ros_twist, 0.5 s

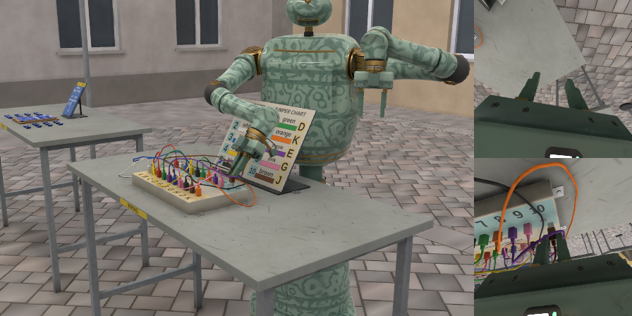R 567 11 948, 61 -21 -77, 34 94 2, 14. L 373 378 1145, 16 5 -99, -35 94 -1, 50. Base. Camera 1866 925 1395, -80 -55 -24, -57 82 -1

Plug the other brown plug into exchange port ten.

right_twist: {linear: {x: 0.000, y: -0.001, z: -0.003}, angular: {x: 0.00, y: 0.00, z: 0.00}}
right_gripper: {position: 0.000}
left_twist: {linear: {x: 0.000, y: 0.000, z: 0.000}, angular: {x: 0.00, y: 0.00, z: 0.00}}
left_gripper: {position: 0.050}
cmd_vel: {linear: {x: 0.000, y: 0.000}, angular: {z: 0.000}}
